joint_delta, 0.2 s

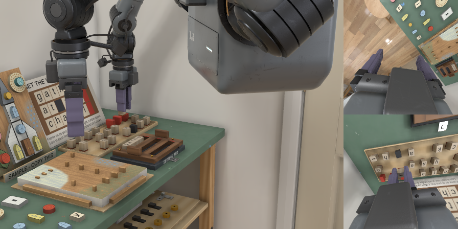R joints -3 113 -66 93 -20 20 -51, 161 -715 87, 0 0 -100, 60 80 0, 19. L joints 138 -7 -122 119 -35 26 -146, 317 -46 268, 0 0 -100, 0 -100 0, 94. Torso joints 591. Base. Camera 319 927 587, -18 -94 -31, -98 19 0

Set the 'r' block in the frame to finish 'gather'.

R478536490567542470378481 B500500500
